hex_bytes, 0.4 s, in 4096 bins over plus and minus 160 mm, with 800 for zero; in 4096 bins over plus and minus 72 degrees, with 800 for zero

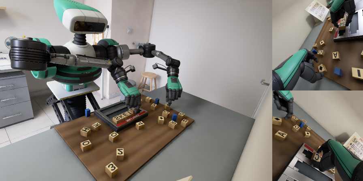R 23 371 614, 8 99 -11, 72 -14 -68, 13, tips 15 28 124, 15 67 125, 7 45 62, -10 42 56, -22 41 51. L 216 375 732, 0 100 -8, -1 8 100, 23, tips 15 -20 124, 15 -74 125, 6 -43 74, -10 -40 66, -22 -40 59. Base. Camera 429, 4 41 91, 99 -10 0

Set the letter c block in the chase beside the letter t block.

7E282E8538AD7FD7F6FEC7F576882A7EB89F831800800800800800800800800800800800800800800800C1E800800800800800800800800800800800800800800800800800800
